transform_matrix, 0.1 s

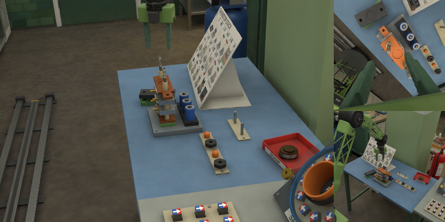R 769 64 266, 0 0 -100, 92 -39 0, 60. Base. Camera 592 -1401 793, 11 88 -46, 99 -16 -5
matrix: 0.391 0.921 0.003 0.769 0.921 -0.391 0.000 0.064 0.002 0.003 -1.000 0.266; gripper: 0.060
base: 0.000 0.000 0.000

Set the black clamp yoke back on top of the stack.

matrix: 0.537 0.843 0.003 0.767 0.843 -0.537 0.000 0.092 0.002 0.002 -1.000 0.256
